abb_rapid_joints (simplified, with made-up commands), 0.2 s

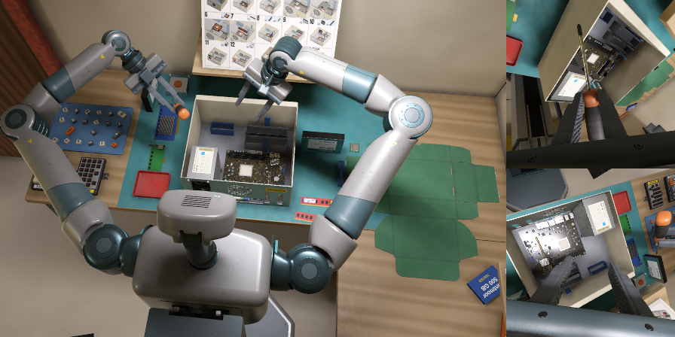R joints 113 34 -93 104 -59 75 97, 551 -49 1220, -4 37 -93, 48 82 31, 62. L joints 96 48 -87 90 -47 84 -99, 583 183 1160, -26 -60 -75, 67 -68 31, 25. Torso joints 760. Base. Camera -240 -151 2401, 45 5 -89, 9 -100 -1
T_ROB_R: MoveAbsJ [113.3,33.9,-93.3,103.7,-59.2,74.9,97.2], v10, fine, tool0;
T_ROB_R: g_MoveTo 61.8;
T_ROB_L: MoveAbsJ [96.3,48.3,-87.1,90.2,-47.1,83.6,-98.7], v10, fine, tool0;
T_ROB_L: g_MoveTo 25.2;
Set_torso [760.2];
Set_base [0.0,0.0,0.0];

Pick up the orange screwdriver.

T_ROB_R: MoveAbsJ [114.0,32.0,-91.8,102.5,-60.1,74.0,95.4], v150, fine, tool0;
T_ROB_L: MoveAbsJ [92.5,44.5,-88.0,90.4,-39.6,76.6,-85.5], v300, fine, tool0;
T_ROB_L: g_MoveTo 0.0;
Set_base [-0.1,0.0,0.0];
